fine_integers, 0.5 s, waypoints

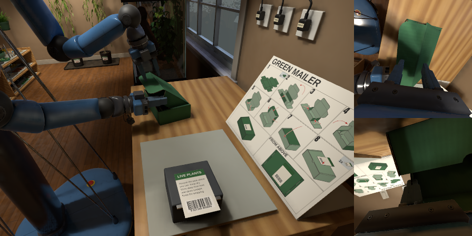R 463 -159 867, 98 -16 -8, 16 99 4, 2. L 463 -59 938, 24 -3 -97, 96 -12 24, 47. Base. Camera 180 -774 1239, 40 72 -56, 86 -50 -3
46298,-15913,86705,1670,16468,-883,197,46274,-5887,93837,22148,19525,2364,4696,0,0,0

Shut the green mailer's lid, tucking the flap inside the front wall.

45521,-16397,86723,1671,16469,-882,1497,46881,-5873,92026,22131,19517,2358,4696,6,8,0
